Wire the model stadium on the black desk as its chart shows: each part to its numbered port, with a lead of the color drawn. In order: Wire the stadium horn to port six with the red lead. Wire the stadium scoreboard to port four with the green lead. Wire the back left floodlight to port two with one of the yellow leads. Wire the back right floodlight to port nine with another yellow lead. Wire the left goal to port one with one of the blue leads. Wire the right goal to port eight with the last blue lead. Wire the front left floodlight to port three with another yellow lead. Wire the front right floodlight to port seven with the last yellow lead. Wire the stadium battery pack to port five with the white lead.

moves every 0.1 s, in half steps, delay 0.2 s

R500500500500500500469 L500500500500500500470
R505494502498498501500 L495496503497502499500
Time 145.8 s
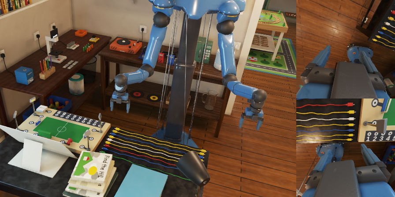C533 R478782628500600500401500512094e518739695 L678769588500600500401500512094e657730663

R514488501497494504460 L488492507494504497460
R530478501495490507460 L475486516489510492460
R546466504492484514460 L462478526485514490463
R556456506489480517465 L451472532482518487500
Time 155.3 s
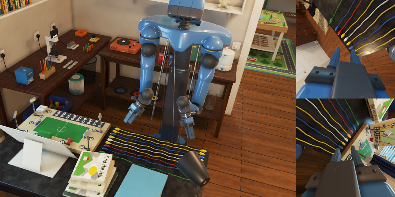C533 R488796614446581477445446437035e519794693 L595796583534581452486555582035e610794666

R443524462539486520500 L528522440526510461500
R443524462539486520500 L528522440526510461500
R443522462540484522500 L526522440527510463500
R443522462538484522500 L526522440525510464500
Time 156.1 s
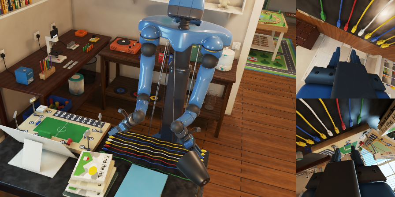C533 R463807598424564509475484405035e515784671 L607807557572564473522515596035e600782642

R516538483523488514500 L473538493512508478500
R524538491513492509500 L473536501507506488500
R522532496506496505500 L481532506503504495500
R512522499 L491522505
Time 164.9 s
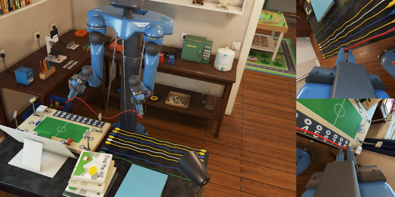C533 R382789668451580465427441467012e417797746 L507789632524580445455559567012e518797718

B497461500
B497466500
B498471501
B498476501
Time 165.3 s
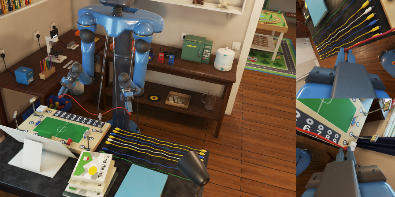C533 R365789674451580465427441467012e400797752 L490789638524580445455559567012e502797724

L502500499 B499482500
B499488500
B500494500
hold
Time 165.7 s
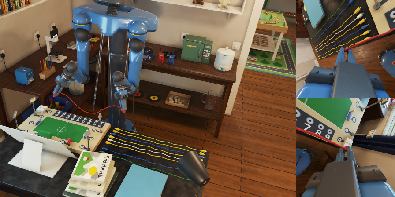C533 R357789676451580465427441467012e393797755 L482789641524580445455559566012e494797727

hold
hold
hold
hold
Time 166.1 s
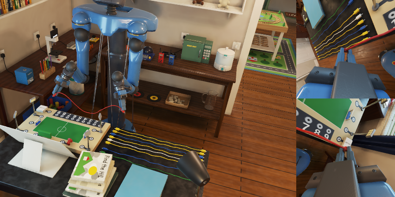C533 R357789676451580465427441467012e392797755 L483790641523580445455559567012e493797727

R496500501499502496500 L484500502499498504500
R494502502496506493500 L466500505496494509500
R491504505493510490500 L443500510494488516500
R488506508489514484500 L421502514493486521500
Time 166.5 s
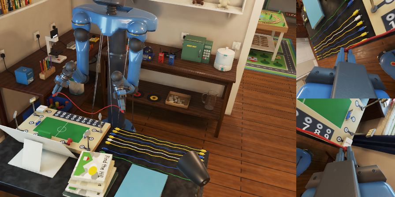C533 R356790676453581465425442469012e392797755 L479789642522580444451559565012e493797726

R486508508488516480500 L409502515493484525500
R483508507488516480500 L404502515492484529500
R483508507488516480500 L404502515494482529500
R485508506488516480500 L404502515496482530500
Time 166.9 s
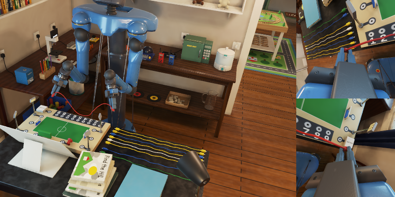C533 R353791678460584463415451483012e391797756 L460790645515580442434552554012e489796725

R485508506490516480500 L407502510498484530500
R484508509490516478500 L409502501499482527500
R484508509488516479500 L414502483503480524500
R485510506488516480500 L418502467506478521500
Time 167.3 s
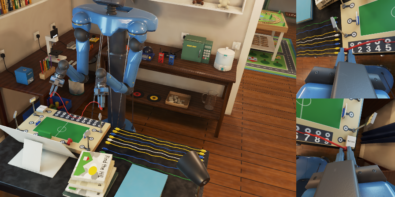C533 R350793679468586460407464497012e391797757 L439791647506581441418537543012e482795721

R485510506488516480500 L420502454508478521500
R483508507488516480500 L421502448508476521500
R483506507488516480500 L420502446506476521500
R483506507488516480500 L420500446504478522500
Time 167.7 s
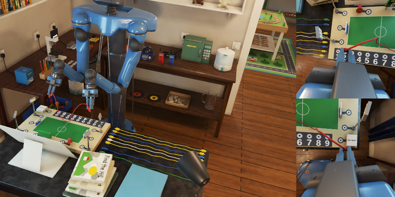C533 R346795681477586456403480512012e391797759 L421791638504584447407522528012e468789710

R486508508488516480500 L420500444500480523500
R488508508489516482500 L424502443498480523500
R491506505492512488500 L435506439499484519500
R492502502495506491500 L449512431499490513500
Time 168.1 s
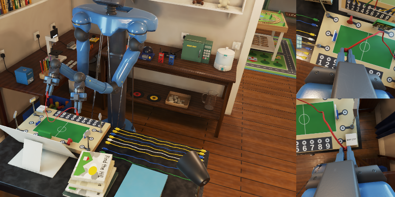C533 R343797682483585450403496525012e391797761 L404792625499585448401506512012e457781701

R496500501 L461518422
L472524414499500502500
L478528415
L480532421
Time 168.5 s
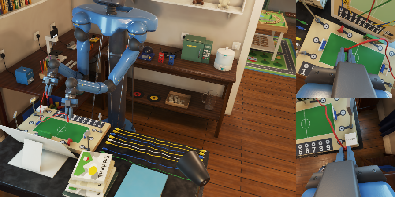C533 R342797683486585449404500528012e391797761 L394796609497585448400501507012e451772691

L483544432
L490556449
L495556466
L497546482
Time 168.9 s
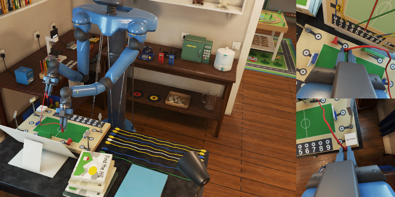C533 R342797683485585449404500528012e391797761 L390806594497585448400500507012e447763682

L500530492
L503518497
L502508499
L502504499
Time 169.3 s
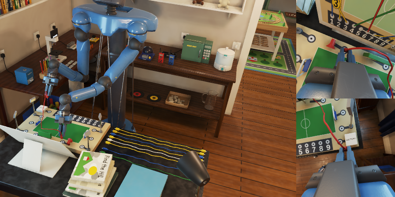C533 R342797683485585449404500528012e391797761 L389813592496585448400500507012e447761681

hold
hold
hold
hold
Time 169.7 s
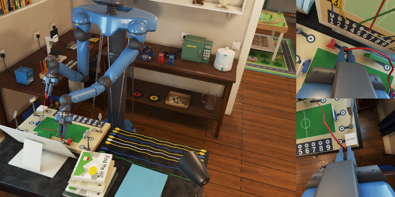C533 R342797683485585449404500528012e391797761 L390814592496585448400500507012e447761681

L501504502
L501510502
L501514502
L501516502
L501516502
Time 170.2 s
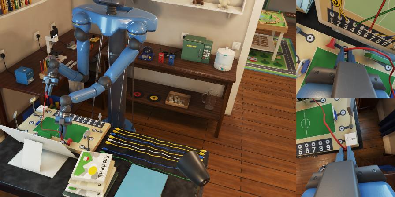C533 R342797683485585449404500528012e391797761 L390815592496585448400500507012e447761681

L500516500
L500516500
L501522502
L501524502
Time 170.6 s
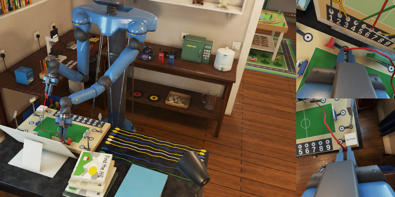C533 R342797683485585449404500528012e391797761 L390818592496585447400500507012e446760681

L500526500
L500526500
hold
hold
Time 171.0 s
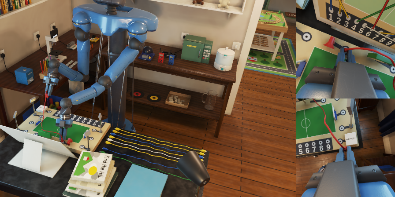C533 R342797683485585449404500527012e391797761 L390820592496584446400500507012e446760681

L501512502
L500506500
L500502500
L500496500
hold
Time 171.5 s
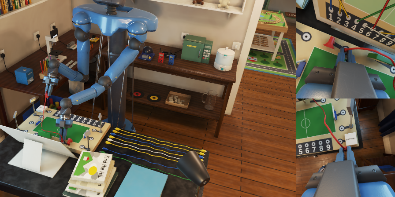C533 R342797683485585449404500528012e391797761 L390820592496585447400500507012e446761681

hold
hold
L501496502498500501510
hold
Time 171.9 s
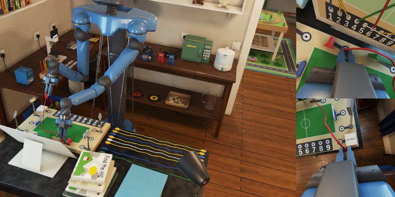C533 R342797683485585449404500528012e391797760 L390820592496585448400500507012e446760680

L501496502500500500500
hold
L501498502
hold
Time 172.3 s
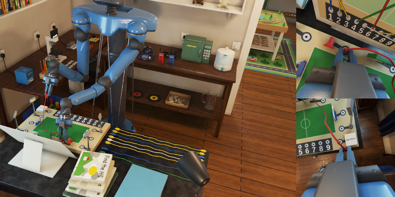C533 R342797683485585449404500528012e391797761 L390819592496585447400500507022e447761681

L501498502
L502490506
L501476512
L502460522
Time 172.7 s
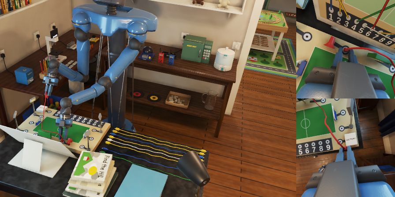C533 R342797683485585449404500528012e391797761 L390818593496585447400500507022e447762681

R506500498 L503448532500500500507
R516500491 L505446540
R536500481 L512448549500500500513
R558500469 L517452562
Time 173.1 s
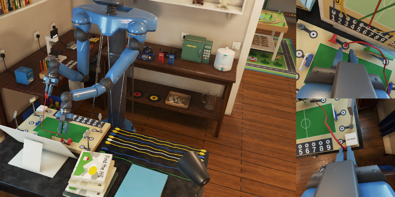C533 R344798682485585449404500528012e391797761 L390808599496585447400500508022e449768686

R574500460 L522456571
R581500456 L526460572499502498500
R583500454 L537468566499504498500
R583500454499500498500 L549480563500506500500
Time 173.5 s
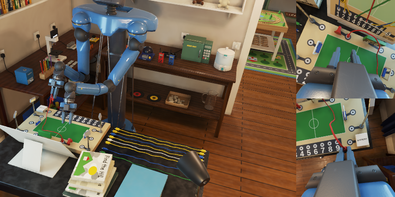C533 R358798674485585449404499528012e392797761 L395798614495585447400500509035e454776695

R584500453 L560488558502508499500
R584502453 L569492553501508498500
R579506455 L573494552499506498500
R572514459 L573494554500506500500
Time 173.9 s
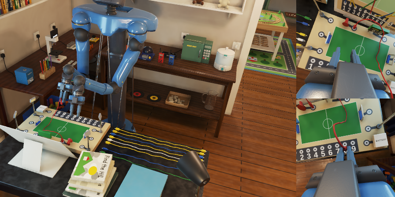C533 R377798663485585449404500528012e392797756 L407794627492585447401500514035e463785704

R559528465 L572494555500508500500
R542550472 L571496553500508500500
R528556480 L571496553499506498500
R516550489 L571494553499506498500
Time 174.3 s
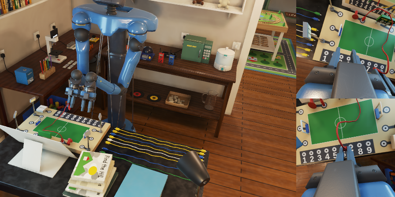C533 R390805655485585450404500528012e394797753 L423793639488584447402499520035e476792713

R507536494 L568494549500508500500
R503522497500500500500 L566492544500506500500
R502510499 L557492532499504498500
R500504500 L539494520501504498500
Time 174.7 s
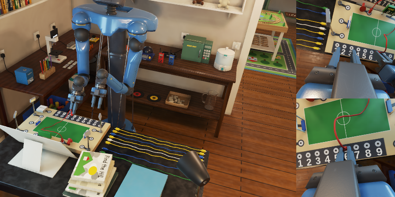C533 R392813653485585449404500528012e394797755 L438791650486584448403499525035e487796723

L522496511
R498500501 L509498504500500500500
hold
hold
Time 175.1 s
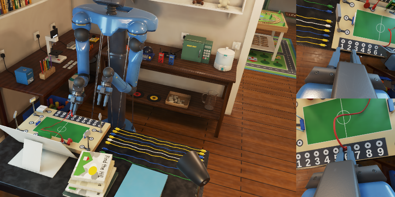C533 R392814653485585449404500528012e394797756 L444790653485584448404500527035e490797726

hold
R501504502
R501510502
R501512502
R501514502
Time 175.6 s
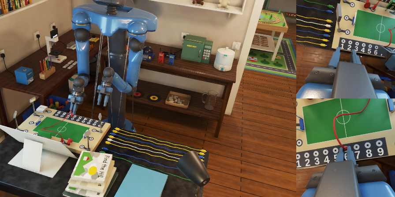C533 R392815654485585450404500528012e394797756 L444791652485584448404500527035e490797726

R501516502
R500516500
R500516500
R499522502
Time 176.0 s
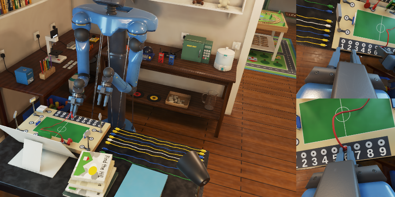C533 R392818654485585449404500528012e393797758 L444790653485584448404500527035e490797726

R499524502
R499526502
hold
hold
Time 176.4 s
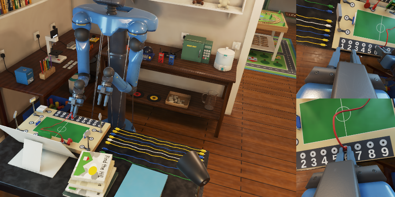C533 R393820653485584447404501528012e393797759 L444790653485584448404500527035e490797726

R499512502
R497506503
R497502503
R499498502
R499496502
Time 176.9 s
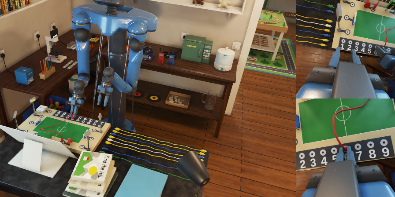C533 R393820653486584448404500528012e393797759 L444791652485584448404500527035e490797726

hold
hold
R499496502500502500510
hold
hold
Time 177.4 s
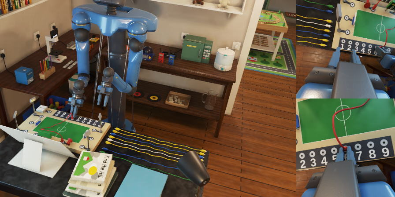C533 R392820653486585449404500528012e393797758 L444791652485584448404500527035e490797726

hold
hold
hold
R501496502
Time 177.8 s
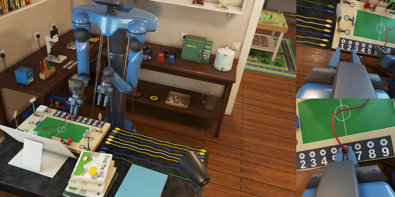C533 R392819654485585449404501529022e393797758 L444790652485584448404500527035e490797726

R502488506
R503476512
R505462519
R507452523500500500507
